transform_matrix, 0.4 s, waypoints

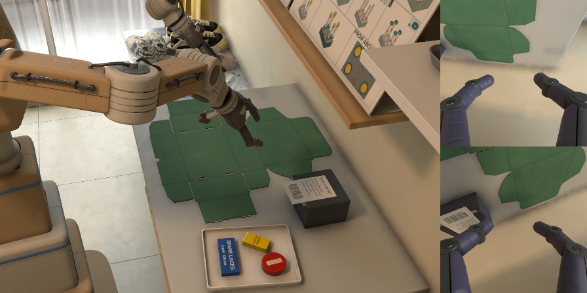R 615 -244 1040, 61 14 -78, 27 89 37, 53, tips 0 -36 146, 0 34 147. L 638 73 1034, 61 -29 -74, 20 96 -21, 53, tips 0 35 146, 0 -34 147. Base. Camera 137 -1188 1873, 29 71 -65, 93 -36 2
right matrix: -0.742 0.272 0.612 0.615 0.440 0.887 0.139 -0.244 -0.505 0.373 -0.778 1.040; gripper: 0.053; thumb: 0.000 -0.036 0.146; index: 0.000 0.034 0.147
left matrix: -0.770 0.199 0.606 0.638 0.019 0.957 -0.291 0.073 -0.638 -0.212 -0.740 1.034; gripper: 0.053; thumb: 0.000 0.035 0.146; index: 0.000 -0.034 0.147
base: 0.000 0.000 0.000

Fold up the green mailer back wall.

right matrix: -0.743 0.272 0.612 0.615 0.440 0.887 0.139 -0.244 -0.505 0.372 -0.779 0.946
left matrix: -0.770 0.199 0.606 0.638 0.019 0.957 -0.290 0.073 -0.638 -0.212 -0.740 0.939
